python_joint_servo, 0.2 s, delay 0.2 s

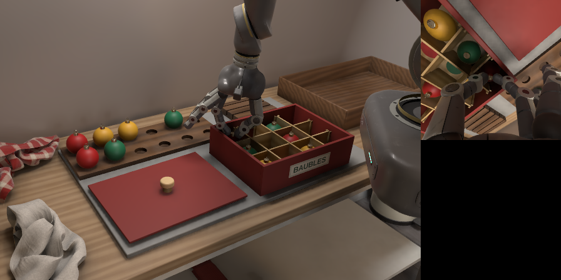R joints 21 37 -23 122 38 28 -86, 425 -288 94, 10 0 -99, 99 -3 10, 8, tips 0 -17 176, 30 110 168, 0 14 178, -30 110 169. Torso joints 816. Base. Camera 308 712 628, 15 -86 -49, -98 -19 3
arm.servo_j([0.358, 0.650, -0.397, 2.135, 0.665, 0.496, -1.495])
arm.gripper.move(0.008)
arm.move_thumb(0.000, -0.017, 0.176)
arm.move_index(0.030, 0.110, 0.168)
arm.move_middle(0.000, 0.014, 0.178)
arm.move_ring(-0.030, 0.110, 0.169)
torso.move(0.816)
base.move(0.000, 0.000, 0.000)

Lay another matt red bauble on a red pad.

arm.servo_j([0.371, 0.657, -0.382, 2.135, 0.681, 0.483, -1.505])
arm.gripper.move(0.005)
arm.move_thumb(0.000, -0.016, 0.176)
arm.move_middle(0.000, 0.013, 0.178)
arm.move_ring(-0.030, 0.110, 0.168)
